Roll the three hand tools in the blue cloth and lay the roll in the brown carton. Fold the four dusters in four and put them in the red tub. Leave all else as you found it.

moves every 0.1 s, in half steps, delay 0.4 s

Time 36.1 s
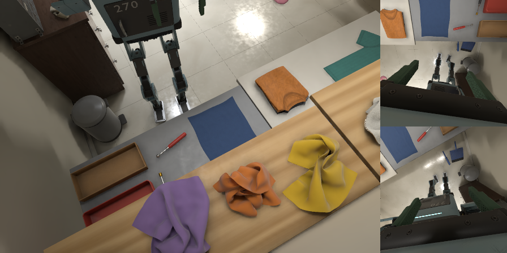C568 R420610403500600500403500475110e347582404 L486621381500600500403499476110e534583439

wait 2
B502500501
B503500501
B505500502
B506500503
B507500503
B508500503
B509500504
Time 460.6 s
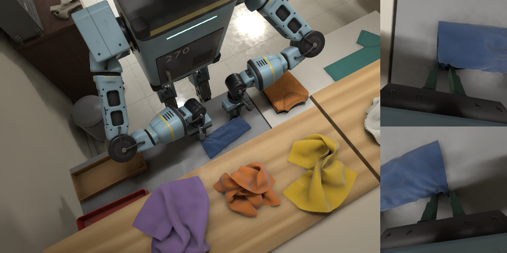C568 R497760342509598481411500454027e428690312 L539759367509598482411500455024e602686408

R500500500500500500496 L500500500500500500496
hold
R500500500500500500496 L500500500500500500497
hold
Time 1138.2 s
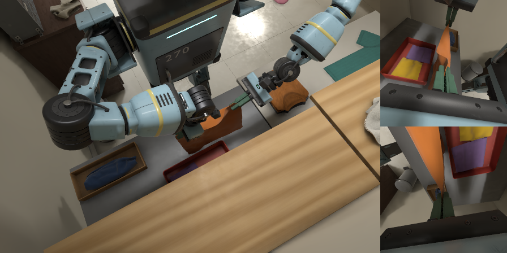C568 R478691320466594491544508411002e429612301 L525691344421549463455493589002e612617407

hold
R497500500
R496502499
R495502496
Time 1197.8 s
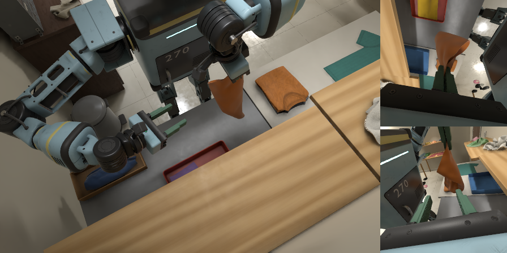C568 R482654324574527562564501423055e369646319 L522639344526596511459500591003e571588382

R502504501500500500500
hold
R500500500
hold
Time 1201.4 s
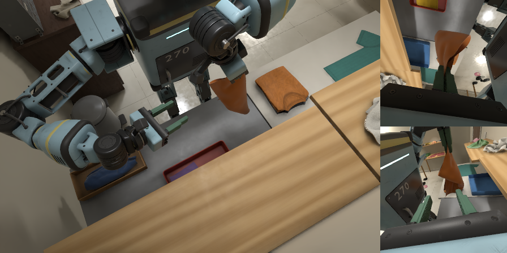C568 R483652325574527562564500423055e370645318 L523639345534593515459500591003e566584383

hold
hold
R501500498500502500500 L500500500500490500500
R503500497500506500500 L500500500500478500500
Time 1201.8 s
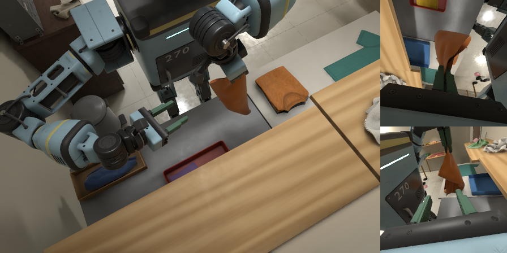C568 R483652325574527562564500423055e370645318 L523639345534593515459500591003e566584383

R503500497500508500500 L500500500500474500500
R503500500500508500500 L499500502500474500500
R504500498500508500500 L500500503500472500500
R504500498500508500500 L502500501500472500500e496494505
R506500500500508500500 L499500502500474500500
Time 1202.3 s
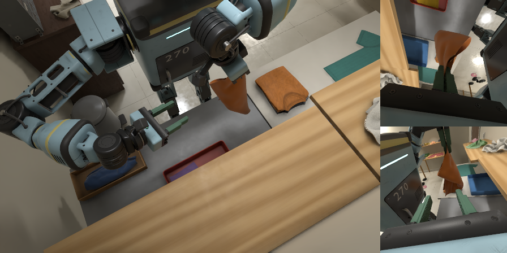C568 R483652325575527561563500422055e369645318 L523639345533593517454500589003e565584383

R506500500500506500500 L499500502500474500500
R506500500500506500500 L499500502500474500500
R507500498500508500500 L500500500500474500500
R506500500500508500500 L500500500500474500500
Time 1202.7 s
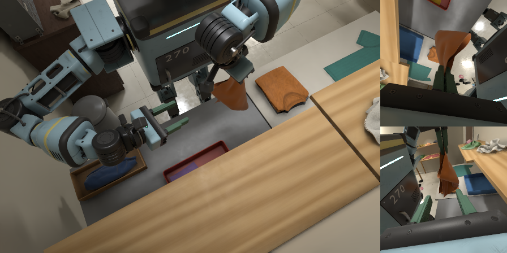C568 R484652325579527555557500418055e368645320 L523639345528593525435500576003e565584383

R507500501500508500500 L499500502500472500500
R507500501500508500500 L499500502500472500500e499494507
R508500499500506500500 L499500502500474500500
R508500499498508499500 L497500503500474500500
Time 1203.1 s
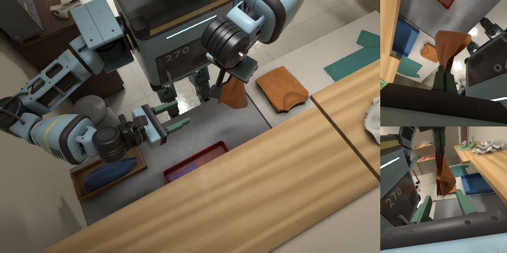C568 R485652324582527551553500415055e367644321 L523639345523593530421500562003e565583383

R508498499498508499500 L499498502498474499500
R508500499501508498500 L500500503500474500500
R510498501501508498500 L500500503500474500500
R512498502500508500500 L499500502500474500500
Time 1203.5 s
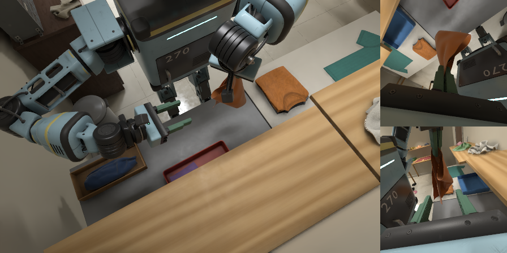C568 R487652324584527547548501412055e367645321 L523639345517593534411500546003e565583384

R513498500500508500500 L499500502500472500500
R513498500500508500500 L499500502500474500500
R514498502500508500500 L499500502500474500500e518508500
R516498503501508498500 L499500502500474500500
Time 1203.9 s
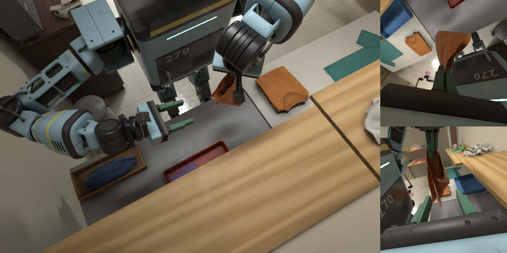C568 R489651324588526541542500409055e366644321 L523639346510593536403500525003e567582385

R517498501501508498500 L502500501500474500500
R517502501500508500500 L502506501500472500500e517508501
R517496501498508499500 L499500502500472500500e525512505
R517496504500508500500 L499498502500474500500
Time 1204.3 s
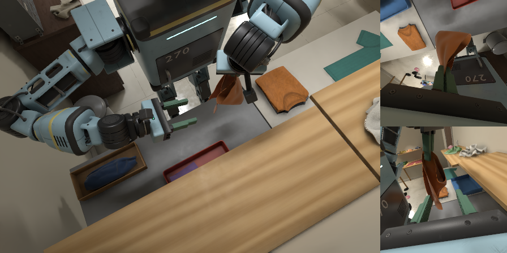C568 R492651325590526536538500407055e367644321 L522639346503593538400500507003e569583386

R517498504500508500500 L500500500500476500500e519510503
L499496502499486502500
R502500501501502498500 L500502503500496500500
L500502500
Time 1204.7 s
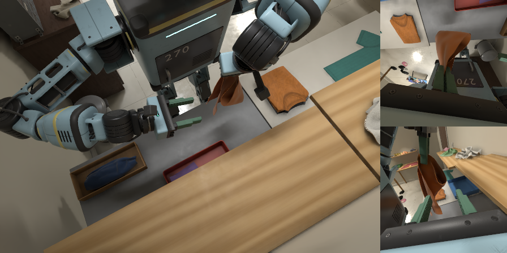C568 R496650325592525530531500405055e369643319 L522639347494593537401500484003e573584387

L498498499500500500500
hold
hold
hold
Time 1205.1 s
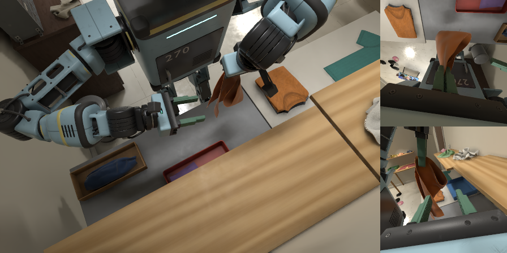C568 R498650326593525527528500404055e370643318 L522639347490593536404500473003e576585388

hold
hold
hold
hold
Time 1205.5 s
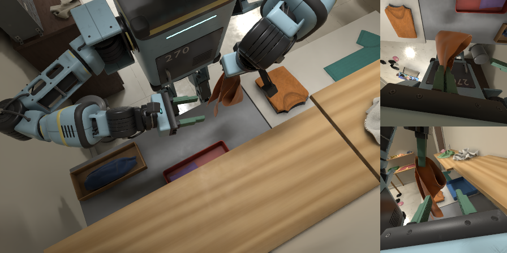C568 R498650326593524526527500404055e370643318 L522639347490593536404500473003e575585388

hold
hold
hold
hold
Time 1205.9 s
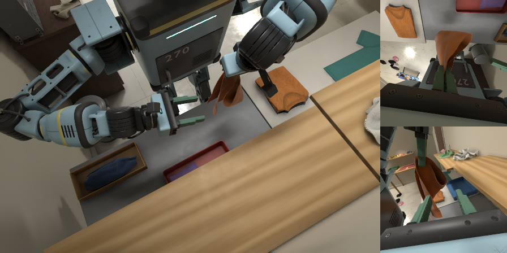C568 R498650326593524526527500404055e370643318 L522639347490593536404500473003e575585388

hold
hold
hold
hold
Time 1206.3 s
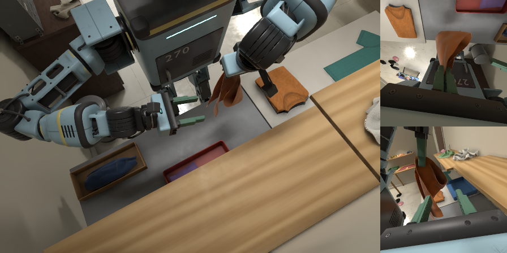C568 R498650326593524526527500404055e370643318 L522639347490593536404500473003e575585388

hold
hold
hold
hold
hold
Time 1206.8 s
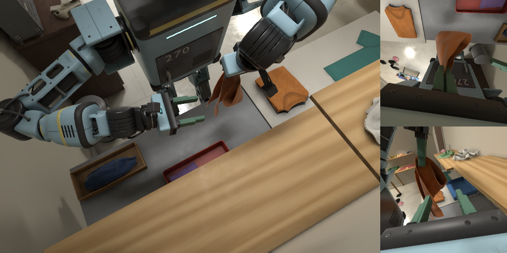C568 R498650326593524526527500404055e370643318 L522639347490593536404500473003e575585388

hold
R516504500499496502500
R533510501499492504500
R539512504499492504500
R536510504499492504500e540492471
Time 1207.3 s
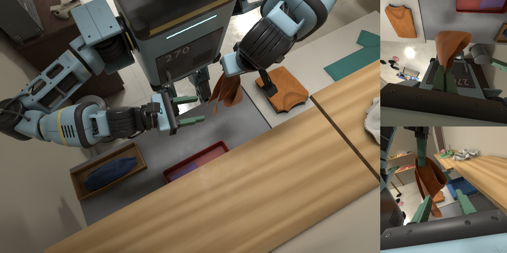C568 R498650326593524526527500404055e370643318 L522639347490593536404500473003e575585388

R533510507499492504500
R532510509499492504500
R532512511 L500502500
R532510511499498502500
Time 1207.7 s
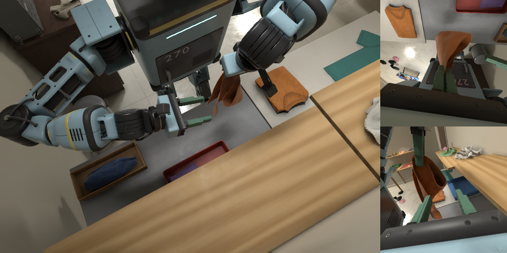C568 R503651326592526530531500405055e376643313 L522639347490593536404500473003e575585388

R532510511
R532510511
R532510514
R530510514
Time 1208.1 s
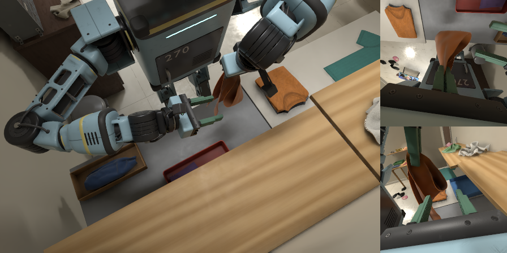C568 R511654328589529535537501407055e385642307 L522639347490593536404500473003e575585388

R516506509
R504502501
hold
hold
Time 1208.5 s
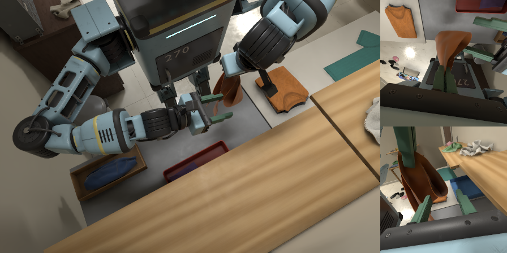C568 R518656331589530535537500407055e392641303 L522639347490593536404500473003e575585388

hold
R502500501500500500495
hold
R500500500500500500495
